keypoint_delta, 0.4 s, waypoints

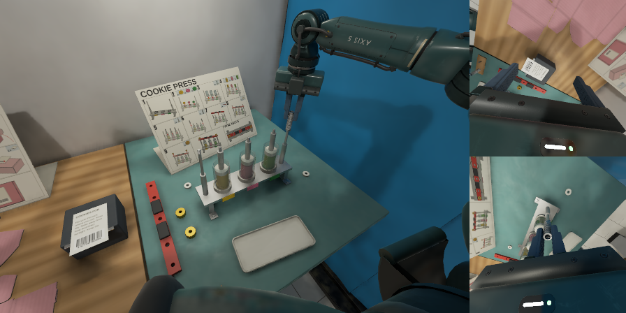R 161 271 487, 0 100 0, 92 0 -38, 15. L -452 217 186, 0 100 0, -74 0 67, 110. Base. Head -19 41. Camera 512, 0 66 75, 100 0 0

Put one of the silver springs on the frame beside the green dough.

R501549500504500498494500502 L500500500 B500500500 E499500
